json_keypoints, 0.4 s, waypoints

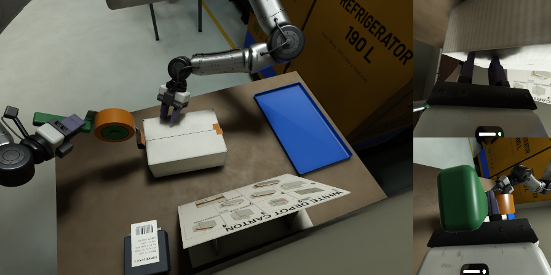R 385 -320 272, -69 61 -37, 7 58 81, 22. L 345 -62 136, 44 -44 -79, 71 70 0, 30. Base. Camera 820 -102 808, -46 18 -87, 33 94 2
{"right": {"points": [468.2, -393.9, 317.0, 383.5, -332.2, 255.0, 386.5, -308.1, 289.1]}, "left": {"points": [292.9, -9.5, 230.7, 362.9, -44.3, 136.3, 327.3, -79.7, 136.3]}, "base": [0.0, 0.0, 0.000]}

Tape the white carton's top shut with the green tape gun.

{"right": {"points": [468.0, -391.9, 296.4, 384.1, -323.6, 243.5, 385.5, -311.8, 260.6]}, "left": {"points": [293.3, -9.6, 229.1, 363.0, -44.5, 134.5, 327.4, -79.8, 134.6]}, "base": [0.0, -0.1, 0.000]}
